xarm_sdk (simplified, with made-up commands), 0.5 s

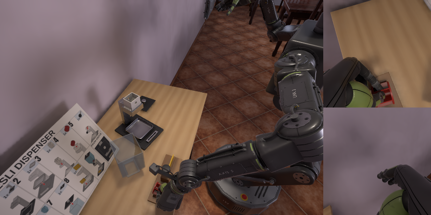R 528 -230 435, 43 65 -63, 86 -51 6, 96, tips 15 -12 123, 21 106 124, 4 106 125, -13 107 122, -28 104 102. L 222 707 61, 56 -28 -78, 29 -81 51, 0, tips 16 -39 123, 17 -53 125, 6 -44 66, -10 -41 59, -22 -41 54. Base. Camera 28 910 762, 48 -55 -69, -76 -65 -1
right.set_servo_cartesian([528.1, -229.9, 434.9, 174.7, -50.6, 63.3])
right.set_gripper_position(850)
right.move_thumb(14.9, -12.0, 123.1)
right.move_index(21.1, 105.6, 124.2)
right.move_middle(3.9, 106.3, 125.3)
right.move_ring(-12.5, 106.7, 121.6)
right.move_little(-28.2, 104.4, 102.2)
left.set_servo_cartesian([221.6, 707.5, 60.6, 147.0, -21.7, 33.3])
left.set_gripper_position(0)
left.move_thumb(15.7, -38.9, 123.4)
left.move_index(17.1, -53.2, 124.6)
left.move_middle(6.5, -43.6, 66.5)
left.move_ring(-9.7, -41.3, 59.2)
left.move_little(-21.6, -40.7, 53.8)
base.move(0.0, 0.0, 0.0)

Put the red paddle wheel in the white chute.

right.set_servo_cartesian([527.7, -230.3, 435.0, 174.8, -50.6, 63.2])
left.set_servo_cartesian([230.6, 694.5, 138.1, 152.6, -21.6, 27.1])
left.move_thumb(15.7, -41.6, 122.5)
left.move_index(17.5, -50.4, 123.6)
left.move_middle(6.4, -43.6, 66.4)
left.move_ring(-9.8, -41.4, 59.1)
left.move_little(-20.6, -40.5, 54.5)
base.move(0.0, 0.1, 0.0)
